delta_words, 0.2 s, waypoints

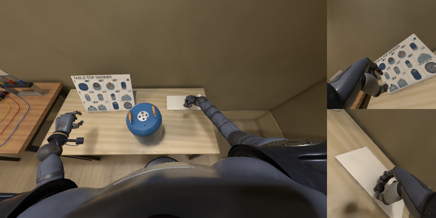R 206 780 488, 0 100 0, -26 0 97, 22, tips 15 29 124, 24 66 125, 6 66 125, -10 40 64, -21 39 58. L -471 562 265, -10 82 57, 14 58 -81, 17, tips 16 -25 124, 15 -69 125, 7 -44 74, -10 -40 65, -21 -40 59. Base. Head -10 60. Camera 823, 0 87 50, 100 0 0

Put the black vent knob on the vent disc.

R up 12 close 15t501514496i499493499m500491497r500500497l501500497 L right 0 close 1t500501500i500500500m500500500r500500500l500500500 B500500500 E501499
